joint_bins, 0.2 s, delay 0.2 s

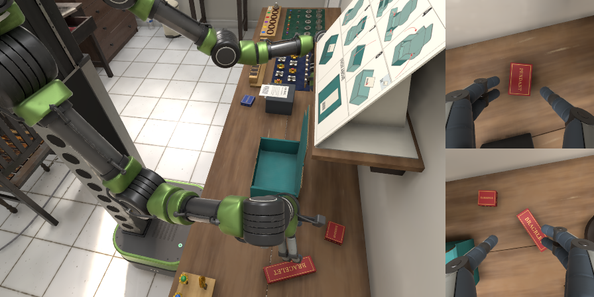R joints 13 24 93 44 -102 89, 657 -269 926, 32 -1 -95, -6 -100 -1, 71, tips 0 -45 146, 12 43 147, -12 43 147. L joints 17 43 50 43 -102 53, 732 309 865, 31 -11 -95, -33 -94 0, 66, tips 0 42 145, 12 -41 146, -12 -40 146. Torso joints 600. Base. Camera 599 -549 1581, -22 62 -76, 97 23 -9

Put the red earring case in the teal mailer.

113 140 94 121 154 134 145 128 128 128 128 128 128 128 128 128 128 128 129 128 128 128 134 128 128 128 128 128 128 128 128 128 128 128 128 128
